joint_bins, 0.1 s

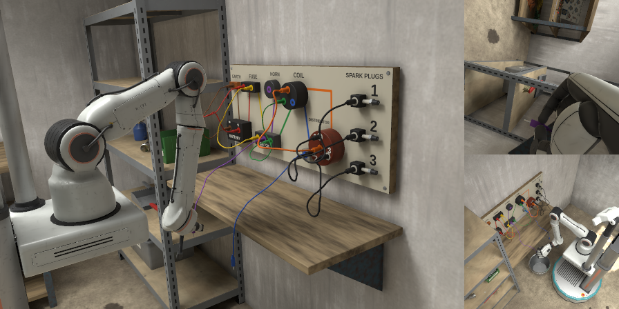R joints -8 63 131 100 89 69, 469 254 669, 79 37 -48, -44 90 -2, 0, tips 24 50 155, 26 76 157, 9 64 89, -14 60 80, -31 59 72. Torso joints 513. Base. Camera -118 -1049 1315, 49 83 -26, 85 -52 -7

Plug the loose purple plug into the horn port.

130 112 136 125 114 131 0 128 130 127 128 126 127 128 128 128 128 128 128 128 128 128 128 128 128 128
